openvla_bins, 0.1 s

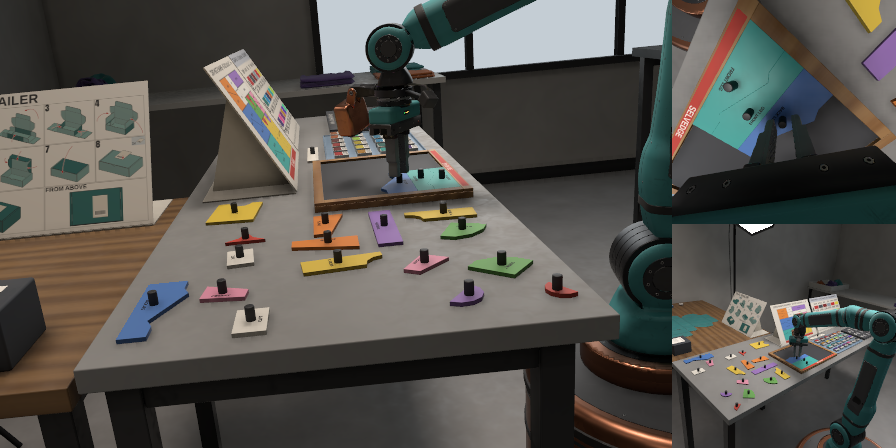R 119 -106 1261, 10 95 29, -58 29 -76, 22. Camera 331, -9 -95 -30

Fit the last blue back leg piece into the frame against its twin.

119 128 116 128 137 130 51
